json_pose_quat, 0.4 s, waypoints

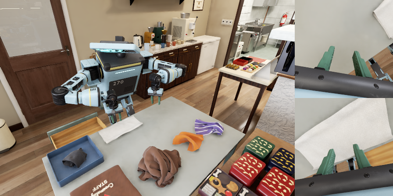R 388 -194 889, 3 7 -100, -14 -99 -7, 44. L 423 128 956, 5 3 -100, -76 -65 -6, 44. Base. Camera 1312 -495 1649, -73 45 -51, 52 85 0
{"right": {"position": [0.388, -0.194, 0.889], "rotation": [0.035, -0.997, 0.070, -0.015], "gripper": 0.044}, "left": {"position": [0.423, 0.128, 0.956], "rotation": [0.025, -0.907, 0.419, -0.017], "gripper": 0.044}, "base": [0.000, 0.000, 0.000]}

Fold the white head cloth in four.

{"right": {"position": [0.387, -0.169, 0.882], "rotation": [0.007, -0.996, -0.085, 0.003]}, "left": {"position": [0.444, 0.168, 0.969], "rotation": [0.000, -0.937, 0.349, 0.004]}}
